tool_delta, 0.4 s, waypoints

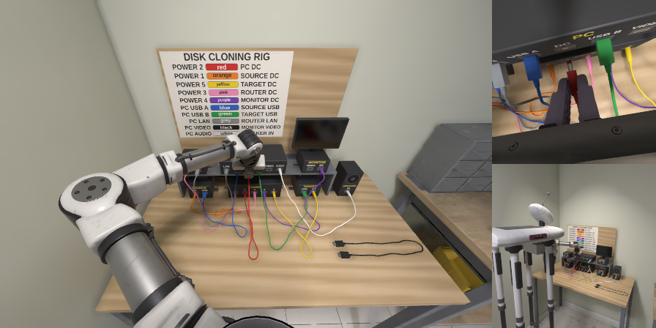R 10 484 551, 1 91 41, 100 -2 2, 10. Base. Camera 672, 0 61 79, 100 0 0

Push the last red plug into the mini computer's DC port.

R502498502500500500490
